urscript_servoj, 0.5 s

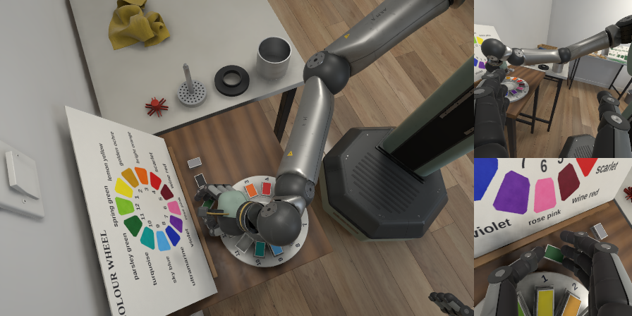R joints 51 21 -48 67 20 -102 136, 720 -348 36, 21 -65 -73, -72 -61 33, 22, tips 0 -21 144, 23 19 146, 0 19 146, -23 20 146. L joints 60 52 -60 93 -48 59 141, 516 87 226, -24 -97 -7, -97 23 10, 126, tips 0 76 145, 23 -74 147, 0 -74 147, -23 -74 147. Torso joints 660. Camera 788 -184 748, -27 -26 -93, -69 72 0
servoj([0.8864, 0.3667, -0.8453, 1.1629, 0.3518, -1.7845, 2.3778]) # right
rq_move(210) # right
set_thumb([0.000, -0.021, 0.144]) # right
set_index([0.023, 0.019, 0.146]) # right
set_middle([0.000, 0.019, 0.146]) # right
set_ring([-0.023, 0.020, 0.146]) # right
servoj([1.0558, 0.9156, -1.0536, 1.6152, -0.8302, 1.0308, 2.4696]) # left
rq_move(0) # left
set_thumb([0.000, 0.076, 0.145]) # left
set_index([0.023, -0.074, 0.147]) # left
set_middle([0.000, -0.074, 0.147]) # left
set_ring([-0.023, -0.074, 0.147]) # left
set_torso([0.660])

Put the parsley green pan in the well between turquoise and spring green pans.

servoj([1.0136, 0.2212, -0.9566, 1.0301, 0.3884, -1.9269, 2.4894]) # right
rq_move(214) # right
set_thumb([0.000, -0.019, 0.144]) # right
set_ring([-0.023, 0.017, 0.146]) # right
